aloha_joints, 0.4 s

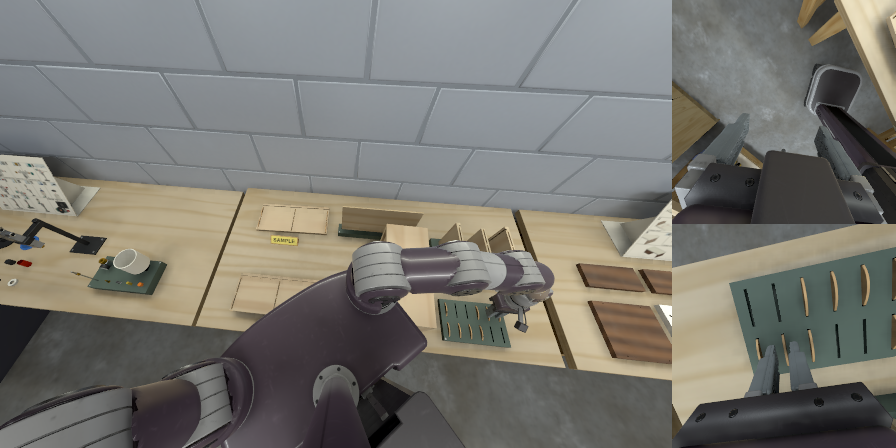R joints 121 90 8 43 -15 42 -70, -235 -599 834, -13 11 -99, 65 76 0, 19. L joints 81 9 34 119 0 18 -81, 102 462 1080, 0 0 -100, 1 -100 0, 94. Torso joints 876. Base. Head -34 60. Camera -7 -39 1735, 41 -28 -87, -57 -82 0
[1.413, 0.155, 0.594, 2.070, 0.005, 0.322, -1.412, 1.00, 2.118, 1.575, 0.136, 0.743, -0.256, 0.734, -1.220, 0.20, 0.876, 0.000, 0.000, 0.000, -0.601, 1.050]

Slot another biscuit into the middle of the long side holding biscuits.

[1.413, 0.155, 0.594, 2.070, 0.005, 0.322, -1.412, 1.00, 2.116, 1.646, 0.114, 0.685, -0.253, 0.739, -1.213, 0.13, 0.876, 0.000, 0.000, 0.000, -0.601, 1.049]
